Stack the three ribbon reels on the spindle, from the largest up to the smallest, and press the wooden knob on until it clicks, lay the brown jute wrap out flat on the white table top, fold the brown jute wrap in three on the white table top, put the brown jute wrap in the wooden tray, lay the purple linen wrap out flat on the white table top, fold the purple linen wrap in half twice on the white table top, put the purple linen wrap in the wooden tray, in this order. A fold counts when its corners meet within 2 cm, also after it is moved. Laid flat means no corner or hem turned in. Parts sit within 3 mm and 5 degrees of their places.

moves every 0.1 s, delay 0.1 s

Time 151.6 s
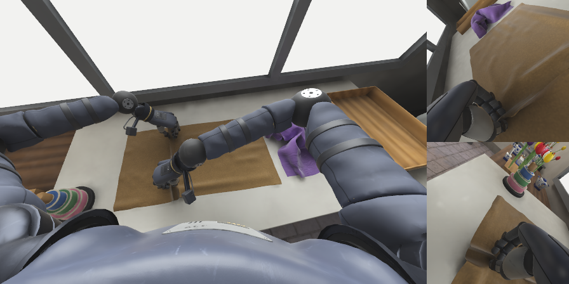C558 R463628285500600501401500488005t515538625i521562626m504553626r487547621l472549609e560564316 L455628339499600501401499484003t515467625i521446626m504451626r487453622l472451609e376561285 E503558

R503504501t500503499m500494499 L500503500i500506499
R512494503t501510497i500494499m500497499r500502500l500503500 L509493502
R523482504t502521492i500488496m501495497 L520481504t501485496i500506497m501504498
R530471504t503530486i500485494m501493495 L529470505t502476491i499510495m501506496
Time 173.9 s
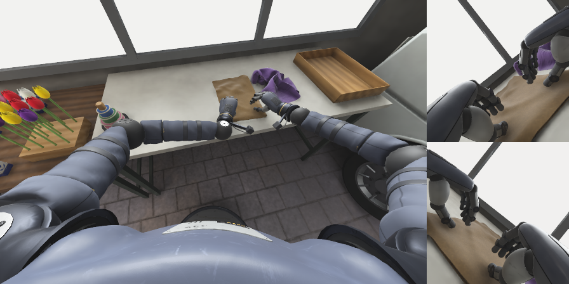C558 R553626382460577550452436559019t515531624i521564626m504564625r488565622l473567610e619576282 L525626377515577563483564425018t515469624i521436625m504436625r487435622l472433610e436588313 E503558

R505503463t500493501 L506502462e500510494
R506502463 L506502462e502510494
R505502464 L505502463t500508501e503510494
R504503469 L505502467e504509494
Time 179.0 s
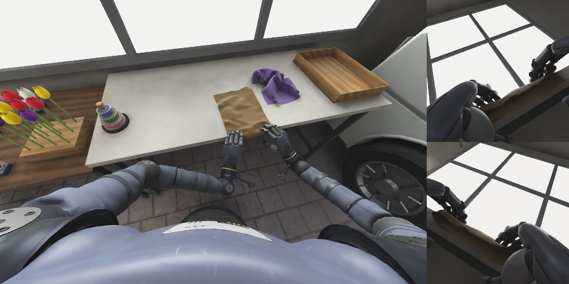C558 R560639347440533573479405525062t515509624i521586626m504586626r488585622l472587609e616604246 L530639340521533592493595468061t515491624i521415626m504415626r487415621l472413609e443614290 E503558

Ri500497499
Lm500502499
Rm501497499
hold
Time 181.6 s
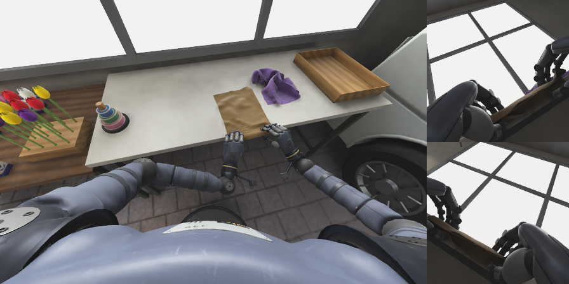C558 R560633347441534573478406526019t515530625i521565625m504563626r487561622l472556609e619601244 L530633340521534592492594467016t516469625i521438626m504438626r487439622l472442609e441613291 E503558

Rt500505500i500496500m500493499r500494499l500495500 L499498500t500495500i500506500m500507499r501506500l500505500
R500499500t500506500i500496500m500493499r500494500l501496500 Lt500494500i500507500m500507499r501506500l500505500
R500499500t500506499i500496500m500493499r500494500 L500500500t500494499i500508499m500507499r500507499l501505500
Rt500507499i500495500m500493499r501494500 Lt500492499i500509498m500508498r500507499
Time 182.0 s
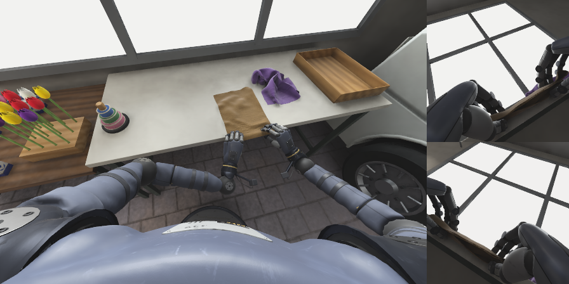C558 R560632347440534573478406526009t515535625i521560625m504558626r487556622l472551609e620601244 L530632340521534592492594467008t515465625i521443627m504443627r487444623l472448609e441613292 E503558

R501498501499500499500t500506500i500495500m500493499r501493499l500499500 L500498501499500500500t500496499i500505499m500508499r500508499
R501484501497500498500i500495500m501497499r501493499 L499484501497500501500t500492498i500506498m501504498r501504498l500501500
R500469501495500497500t500503499i500494499 L499469501495500502500t500484495i499509497m501506497r501505498e490491511
R499463501495500497500t500502499i500492499 L499463501494500501500t501477492i499512495m501506496r501504498e492489513
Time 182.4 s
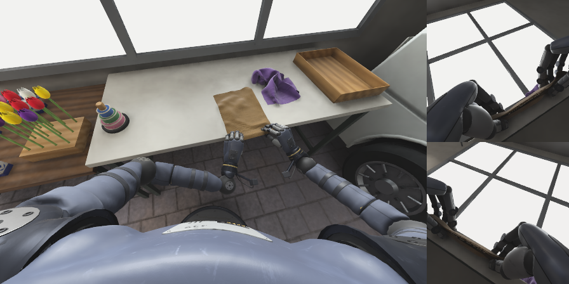C558 R560629347441536572477407528003t515538626i521557626m504554627r488549622l473549609e621599243 L530629340521536591491593465003t516465626i521447626m504448627r487450622l473451609e439612292 E503558

R499468500496500497500m500499499 L499468500495500501500t501477492i498513495r500502499e495491510
R500481499i499492498 L500481500r500502499
Rt500509498i499496499m500498499
Rt501516495i499493497m500496498 L500499500
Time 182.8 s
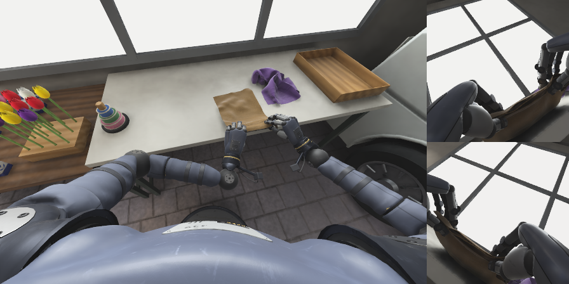C558 R560616347443542570473409533003t515536626i522553626m504554626r488547622l473549609e628591241 L530616340521543588490590459000t516463625i520447626m504449626r487452621l472451609e437608297 E503558

Rt502522493i499489496m500494498
Rt502523491i499487495m500494497
R500499500
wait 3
R498489511499500499500 L497489511499500500500
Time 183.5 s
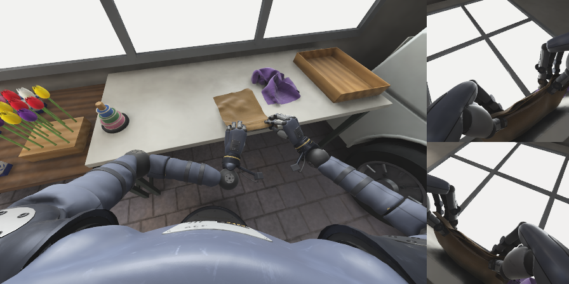C558 R560616347442542570473409533001t516537626i523554627m504553626r488547622l473549609e627591241 L530616340521542588490591459000t515463625i520447626m504449626r487452621l472451609e437608297 E503558

R495477523498500498500 L494477523497500500500
R493469532497500497500 L492470532496500501500
R492466536497500497500 L491466536496500501500e490477519
R492463537497500498500 L491463537496500501500e490474520
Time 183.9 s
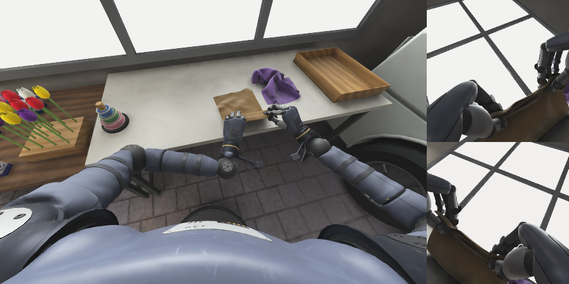C558 R558608356443545569471411535001t516537626i523553626m504553626r488547622l473549609e628589247 L528608349520546587490589456000t515463625i520446626m504449626r487452621l472451609e434604301 E503558

R492463537497501498500 L491462537496500501500e491474518
R492461536497501497500 L491461536496500501500e492474517
R492460534496500496500 L491460534496500501500e493473516
R493460530495500496500 L492460530495500501500e496473515
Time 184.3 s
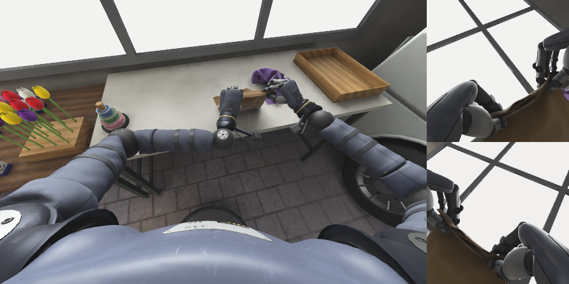C558 R554592372445550567468414539001t516537626i523553626m504553626r488547622l473549609e627582262 L524592365520551584488586450000t515463625i520447626m504449626r487452621l472451609e430592309 E503558

R494461526495500496500 L493461526494500502500e498472514
R495462522494500495500 L495462522493500502500e500472514
R496463519494501495500 L496463519492500502500e501472513
R496464518494501495500 L495463517492500502500e502472511
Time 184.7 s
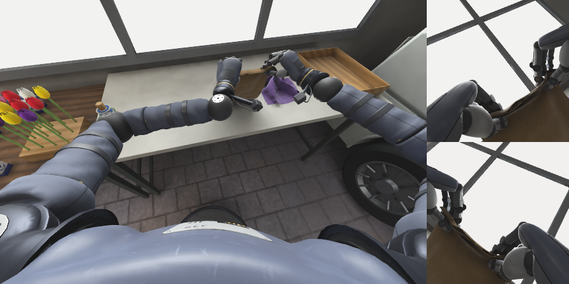C558 R551575383448559562463419545001t516537626i523553626m504553626r488547622l473549609e627562276 L521575377518559579486581443000t515463625i520447626m504449626r487452621l472451609e429580315 E503558

R495462516494500495500 L495462516493500502500e502471510
R496460515494500494500 L494462516493500502500e503471509
R492460512493501494500 L491461513491500502500e501469508
R484456504492502493500 L483457505490501502500e494465506
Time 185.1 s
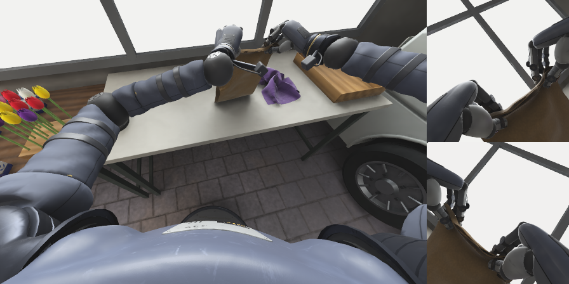C558 R549560390453568556457427553001t516537626i523553626m504553625r488547622l473549609e622535284 L519559384517568571484573434000t515463625i520447626m504449626r487452621l472451609e430568320 E503558

R476457492492503493500 L474458495490503503500
R470463478493505493500 L467464483491504503500
R467472470494505494500 L464472475492504502500
R467477467494505495500 L464477472493504502500
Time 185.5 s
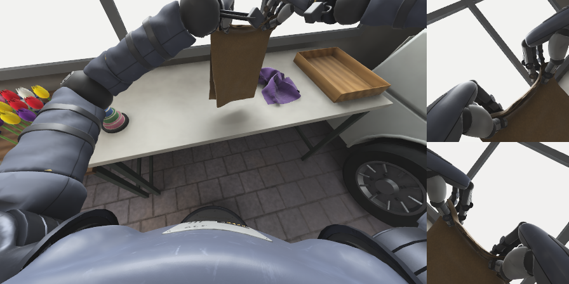C558 R539542387462578549453438563001t516537626i523554626m504553625r488547622l473549609e609504282 L510542382516579560479562424000t515463625i520447626m504449626r487452621l472451609e424555320 E503558

R472482471495505496500 L469482476494504502500
R482489481497503497500 L479489485496503502500
R490495490498501498500 L488495492
R495497494499501499500e492491495 L492497495498500501500
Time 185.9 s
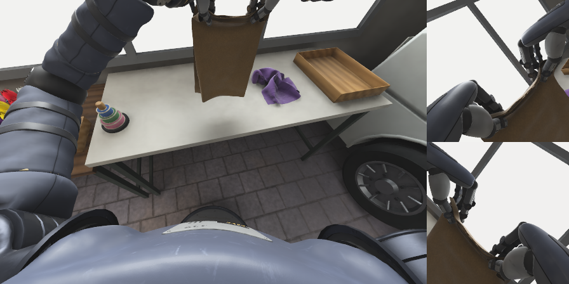C558 R528534376469583546454445570001t516537625i523554627m504553625r488547622l473549609e597486274 L498534372518583552472555421000t516463625i520446626m504449626r487452621l472451609e414550318 E503558

R495497494499501499500e495493496 L492497495498500501500
R495497494e496495497 L493497496499500501500
Re498499498 L494498498
Re499500500
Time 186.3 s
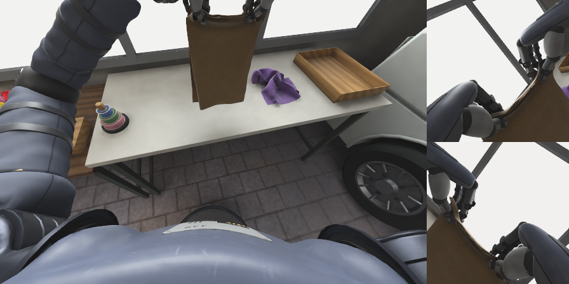C558 R525533372471584545455446571001t516538625i523554627m504553625r488547622l473549609e593483271 L495534369518585550471553420000t516463625i520446626m504449626r487452621l472451609e411550316 E503558

Re500500500 L499501502
Re500500501 Li500514495
R501500500500500499500e500501501
Re500501501
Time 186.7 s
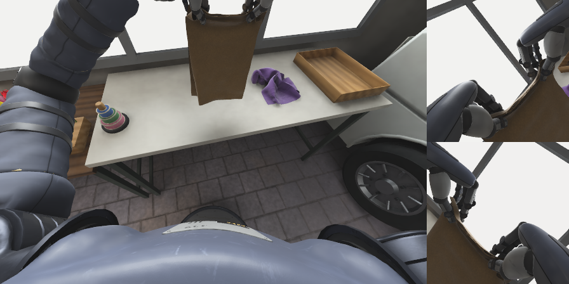C558 R525533372471584545455446571001t516538625i523554627m504553625r488547622l473549609e593483271 L494533369518585550471553420000t516463625i520446627m504449626r487452621l472451609e411549316 E503558

R500501500
hold
hold
hold
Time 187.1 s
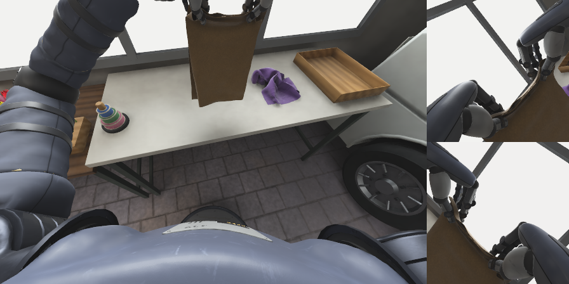C558 R525533372471585545455447572001t516538625i523554627m504553625r488547622l473549609e594483271 L494533369518585550471553420000t516463626i521447626m504449626r487452621l472451609e411549316 E503558

hold
hold
hold
hold
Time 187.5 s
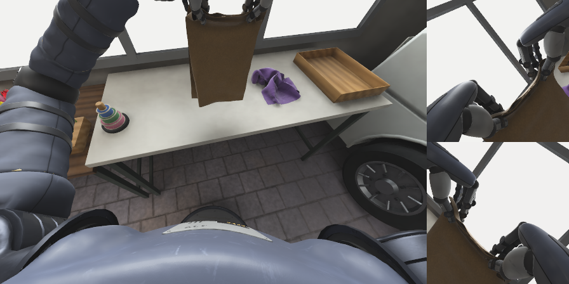C558 R525533372471585545455447572001t516538625i523554627m504553625r488547622l473549609e594483271 L494533369518585550471553420000t516463626i521447626m504449626r487452621l472451609e411549316 E503558

hold
hold
hold
hold
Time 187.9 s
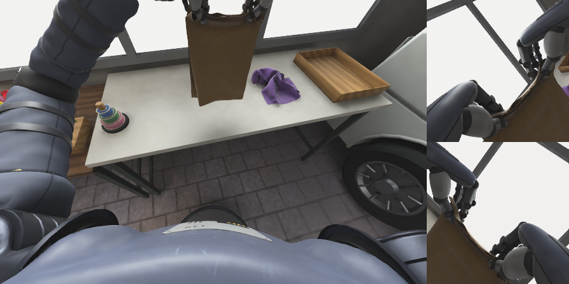C558 R525533372471585545455447572001t516538625i523554627m504553625r488547622l473549609e594483271 L494533369518585550471553420000t516463626i521447626m504449626r487452621l472451609e411549316 E503558

hold
hold
hold
hold
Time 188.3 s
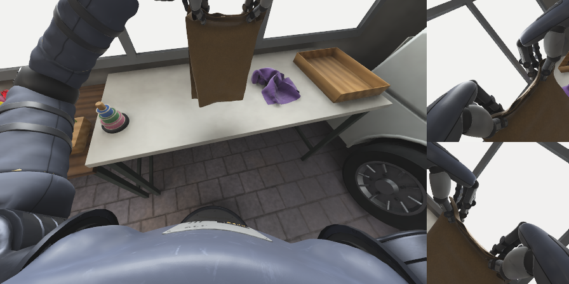C558 R525533372471585545455447572001t516538625i523554627m504553625r488547622l473549609e594483271 L494533369518585550471553420000t516463626i521447626m504449626r487452621l472451609e411549316 E503558

hold
hold
hold
hold
